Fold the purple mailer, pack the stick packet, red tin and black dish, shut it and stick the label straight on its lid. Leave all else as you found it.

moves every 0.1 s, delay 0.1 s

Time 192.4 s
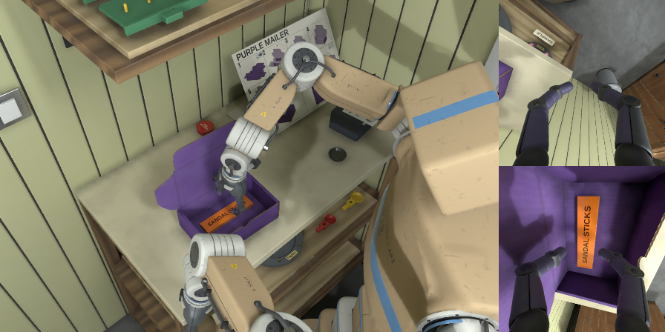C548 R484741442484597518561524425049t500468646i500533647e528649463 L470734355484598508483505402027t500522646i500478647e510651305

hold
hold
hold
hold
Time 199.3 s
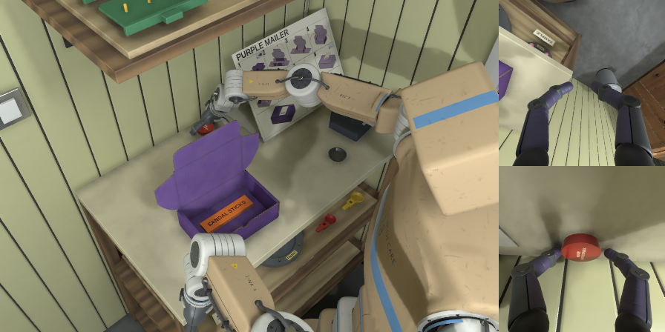C548 R460759533462585537430500428066t500461646i500544647e536680487 L470734355484598508483505402027t500522646i500478647e510651305

Rt500505500
Rt500505500
Rt500505500
Rt500503500i500495500
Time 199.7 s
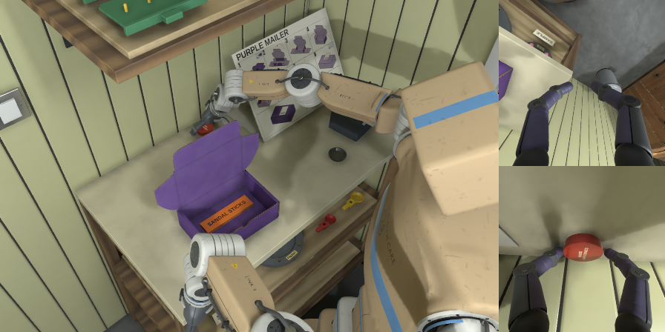C548 R460759533462585537430500428063t500464646i500544647e536680487 L470734355484598508483505402027t500522646i500478647e510651305

Rt500510498i500484498
Rt500516496i500475496
R503500497t500518496i500474495
R506492495t500518496i500475495
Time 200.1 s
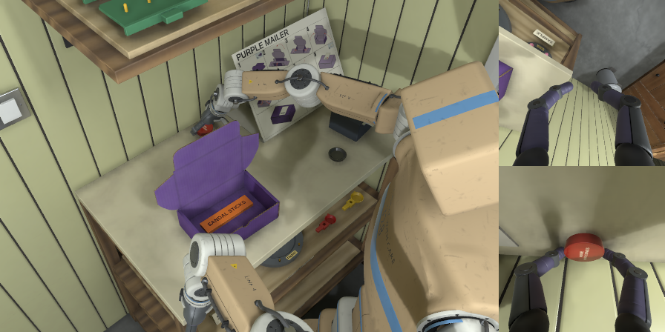C548 R460759533462585537430500428053t500468645i500538646e536681486 L470734355484598508483505402027t500522646i500478647e510651305

R511483491t500518496
R517475485i500475495
R522473478
R526474474
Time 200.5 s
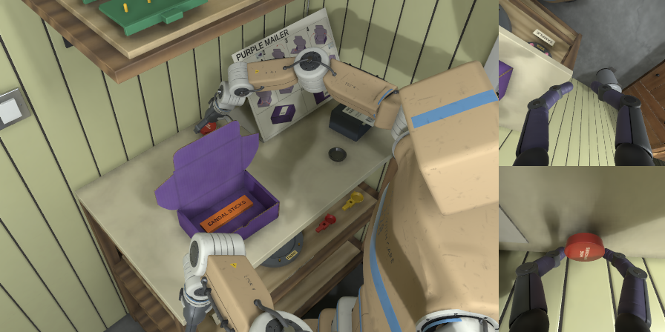C548 R465753528462585537430500429052t500469646i500538646e541674494 L470734355484598508483505402027t500522646i500478647e510651305

R527478474e518480514
R518486482e511489507
R508494492e501496500
Re496501497
